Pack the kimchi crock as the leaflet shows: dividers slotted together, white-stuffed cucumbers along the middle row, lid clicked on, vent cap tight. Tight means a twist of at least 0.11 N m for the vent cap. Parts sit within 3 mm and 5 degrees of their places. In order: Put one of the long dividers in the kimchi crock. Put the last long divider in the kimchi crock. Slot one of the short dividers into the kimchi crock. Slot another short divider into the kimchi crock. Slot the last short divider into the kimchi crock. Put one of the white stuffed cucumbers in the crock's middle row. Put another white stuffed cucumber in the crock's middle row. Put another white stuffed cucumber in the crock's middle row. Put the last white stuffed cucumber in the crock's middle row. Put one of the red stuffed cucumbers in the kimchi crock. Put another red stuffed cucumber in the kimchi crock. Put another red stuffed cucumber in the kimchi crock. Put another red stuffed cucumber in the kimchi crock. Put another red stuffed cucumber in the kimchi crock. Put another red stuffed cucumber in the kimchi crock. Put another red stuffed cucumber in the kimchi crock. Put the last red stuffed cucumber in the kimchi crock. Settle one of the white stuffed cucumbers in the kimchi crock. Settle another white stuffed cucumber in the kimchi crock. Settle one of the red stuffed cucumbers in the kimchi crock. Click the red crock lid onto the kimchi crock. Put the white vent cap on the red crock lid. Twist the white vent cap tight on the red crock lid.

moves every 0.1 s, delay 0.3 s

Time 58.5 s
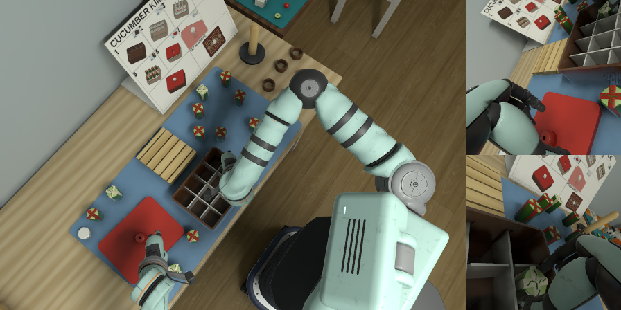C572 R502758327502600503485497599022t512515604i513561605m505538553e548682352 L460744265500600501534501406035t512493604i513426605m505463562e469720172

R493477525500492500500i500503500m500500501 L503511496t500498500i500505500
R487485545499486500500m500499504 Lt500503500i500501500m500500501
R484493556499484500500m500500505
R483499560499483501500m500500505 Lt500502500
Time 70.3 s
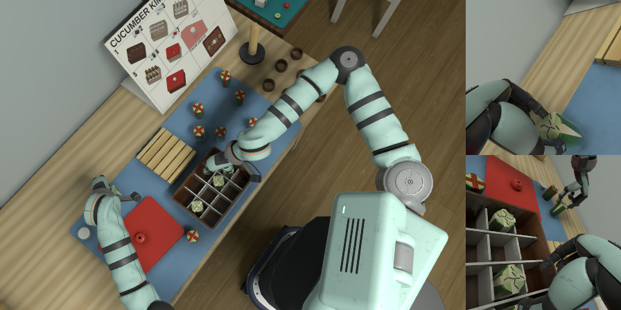C572 R494750324501600499400501493028t512511605i513567605m505537558e573686371 L416757308500600500559500419018t513483604i513440605m505464559e464725225

R503504554501512501500 L545475498500511500500
R502510537501508501500 L555489498500511500500
R501515519 L559498498500511499500m500499498
R501511507501501500500 L561502498500511499500
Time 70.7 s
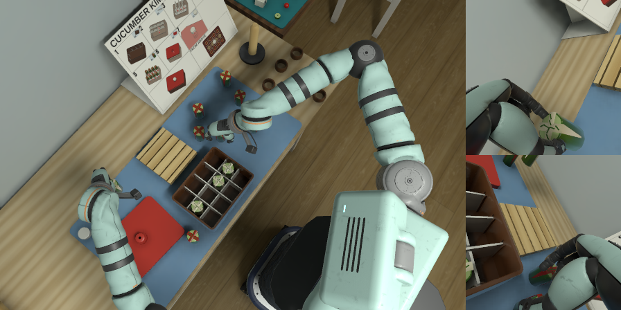C572 R495751350500600499401500515027t512512605i513567605m505536562e583686374 L424740309499600500549500413018t512483604i513440605m505464556e461718223

L561502499500512499500
L562502499499512499500
L562502498499510499500
L561502498500509498500
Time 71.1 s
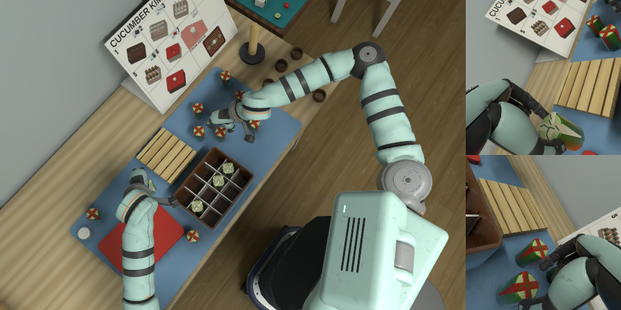C572 R495756358500600500402500520028t512512605i513567605m505537562e586689375 L450739308498600501534501406019t512483604i513440605m505463554e461722217

L558502499500509498500
L547501499500507499500e504505512
L533500499500504499500e504505511
L518500499
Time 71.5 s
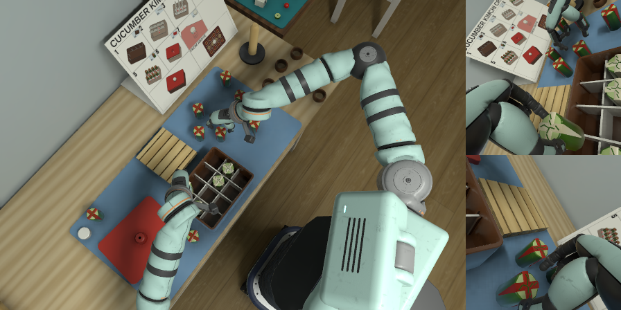C572 R495756358500600500402500520028t512512605i513567605m505537562e586689375 L476740308499600501520501402019t512483604i513440605m505463553e462723218

hold
hold
hold
L499509499500501500500
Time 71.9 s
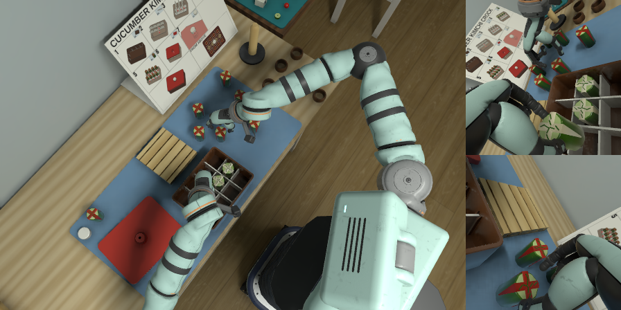C572 R495756358500600500402500520028t512512605i513567605m505537562e586689375 L487741308499600501515501401019t512483604i513440605m505463553e463725222

L497522499
L498530498
L500531498
L501525499
